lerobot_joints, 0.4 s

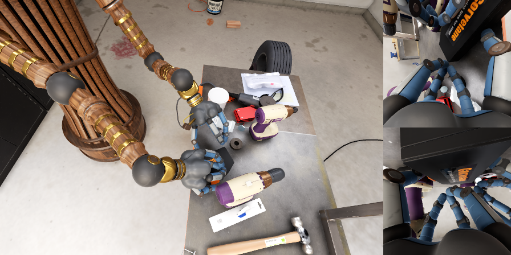R joints -31 62 39 43 16 -71 -107, 951 223 83, 32 75 -57, -41 66 63, 70, tips 0 -80 179, 11 -2 178, 0 9 178, -11 -2 179. L joints 39 28 -45 105 5 -72 82, 871 314 65, 81 10 -58, -17 -91 -38, 101, tips 0 110 179, 10 2 178, 0 -11 178, -9 2 178. Torso joints 212. Camera 1020 -9 702, -36 36 -86, 63 78 6
{"right_j1.pos": -30.8, "right_j2.pos": 62.2, "right_j3.pos": 38.8, "right_j4.pos": 42.6, "right_j5.pos": 15.5, "right_j6.pos": -71.3, "right_j7.pos": -106.8, "right_grip.pos": 36, "right_thumb_x.pos": 0.0, "right_thumb_y.pos": -80.0, "right_thumb_z.pos": 179.1, "right_index_x.pos": 10.6, "right_index_y.pos": -1.8, "right_index_z.pos": 178.4, "right_middle_x.pos": -0.4, "right_middle_y.pos": 9.5, "right_middle_z.pos": 177.9, "right_ring_x.pos": -11.4, "right_ring_y.pos": -1.9, "right_ring_z.pos": 178.9, "left_j1.pos": 39.4, "left_j2.pos": 28.5, "left_j3.pos": -45.1, "left_j4.pos": 105.3, "left_j5.pos": 4.6, "left_j6.pos": -72.2, "left_j7.pos": 81.6, "left_grip.pos": 52, "left_thumb_x.pos": 0.0, "left_thumb_y.pos": 109.9, "left_thumb_z.pos": 178.8, "left_index_x.pos": 9.6, "left_index_y.pos": 2.1, "left_index_z.pos": 178.0, "left_middle_x.pos": 0.0, "left_middle_y.pos": -10.8, "left_middle_z.pos": 178.5, "left_ring_x.pos": -9.4, "left_ring_y.pos": 2.1, "left_ring_z.pos": 177.8, "t1.pos": 211.9}

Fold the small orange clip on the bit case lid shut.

{"right_j1.pos": -32.9, "right_j2.pos": 60.4, "right_j3.pos": 40.9, "right_j4.pos": 45.7, "right_j5.pos": 14.6, "right_j6.pos": -71.9, "right_j7.pos": -107.1, "right_grip.pos": 30, "right_thumb_x.pos": 0.0, "right_thumb_y.pos": -80.1, "right_thumb_z.pos": 179.0, "right_index_x.pos": 5.0, "right_index_y.pos": 0.2, "right_index_z.pos": 175.3, "right_middle_x.pos": 0.0, "right_middle_y.pos": 5.5, "right_middle_z.pos": 175.7, "right_ring_x.pos": -5.5, "right_ring_y.pos": 0.0, "right_ring_z.pos": 175.8, "left_j1.pos": 38.3, "left_j2.pos": 29.7, "left_j3.pos": -44.7, "left_j4.pos": 103.3, "left_j5.pos": 4.7, "left_j6.pos": -71.3, "left_j7.pos": 82.2, "left_grip.pos": 45, "left_thumb_x.pos": 0.0, "left_thumb_y.pos": 109.8, "left_thumb_z.pos": 178.8, "left_index_x.pos": 6.0, "left_index_y.pos": 0.0, "left_index_z.pos": 176.2, "left_middle_x.pos": 0.0, "left_middle_y.pos": -6.0, "left_middle_z.pos": 176.2, "left_ring_x.pos": -5.3, "left_ring_y.pos": 0.0, "left_ring_z.pos": 175.8, "t1.pos": 212.5}
